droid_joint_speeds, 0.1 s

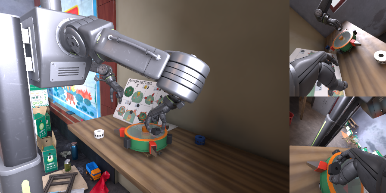R joints 27 71 -49 112 104 -81 -97, 320 -276 121, 0 1 -100, -59 81 1, 34, tips 13 14 105, 20 60 105, 5 61 105, -8 36 47, -18 35 43. L joints 73 55 -96 120 84 -42 -20, 401 97 161, 0 0 -100, -16 99 0, 33, tips 13 -8 104, 13 -70 105, 5 -36 62, -8 -34 55, -18 -33 50. Torso joints 808. Base. Camera -192 -699 407, 71 67 -21, 69 -72 2

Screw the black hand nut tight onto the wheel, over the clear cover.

[1.99, -0.30, -2.14, -0.10, 0.30, 0.01, -0.50, 0.76, 0.000, 0.000, 0.000, 0.000, 0.000, 0.000, 0.000, 0.000, 0.000, 0.000, 0.000, 0.000, 0.000, 0.000, 0.000, -0.01, 0.00, 0.00, 0.00, -0.01, 0.01, 0.00, 0.60, 0.000, 0.000, 0.000, 0.000, 0.000, 0.000, 0.000, 0.000, 0.000, 0.000, 0.000, 0.000, 0.000, 0.000, 0.000, 0.005, 0.000, 0.000, 0.00]
